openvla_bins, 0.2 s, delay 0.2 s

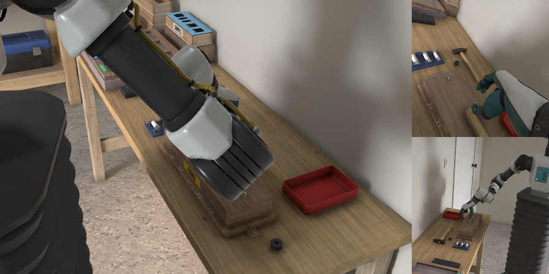R 16 -28 1101, -2 83 56, 59 -44 68, 34, tips 15 22 125, 24 71 125, 7 71 125, -10 40 66, -22 39 60. Base. Camera 1504, 1 -83 -55

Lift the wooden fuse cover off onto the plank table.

129 136 115 127 151 142 90 128 128 128 128 128 128 128 128 128 128 128 128 128 128 128 128 128 128
